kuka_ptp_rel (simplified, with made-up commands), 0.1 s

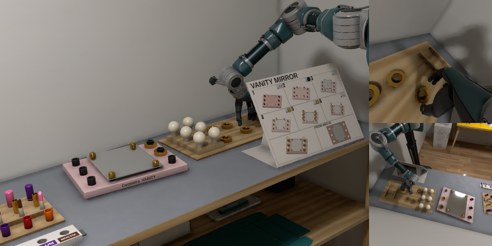R joints 85 114 -123 93 70 -85 153, 63 -640 57, 0 0 -100, -97 -23 0, 60, tips 15 9 124, 24 84 125, 6 84 125, -10 40 66, -21 39 60. Torso joints 748. Base. Camera 1253 727 677, -52 -79 -32, -82 57 -7

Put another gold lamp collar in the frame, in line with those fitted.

PTP_REL {A1 0.18, A2 -0.97, A3 -1.68, A4 -0.85, A5 0.42, A6 1.45, A7 0.49}
GRIP(59.9)
